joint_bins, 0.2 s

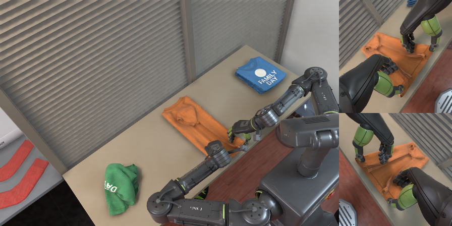R joints 86 47 -92 139 51 -71 76, 357 -65 23, -5 10 -99, 90 43 -1, 46, tips 15 17 124, 21 77 125, 4 78 125, -12 78 122, -27 80 109. L joints 84 44 -89 138 50 -73 76, 361 53 27, -4 -10 -99, -90 43 -1, 45, tips 15 -17 124, 21 -77 125, 4 -77 125, -13 -77 122, -28 -80 109. Torso joints 383. Base. Camera -124 561 1290, 52 -31 -79, -63 -77 -12

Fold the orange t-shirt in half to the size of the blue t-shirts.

127 128 127 128 126 128 128 122 128 128 128 128 128 128 128 128 128 127 128 128 128 128 128 127 128 127 128 126 128 128 121 128 128 128 128 128 128 128 128 128 128 128 128 128 128 128 128 128 128 128
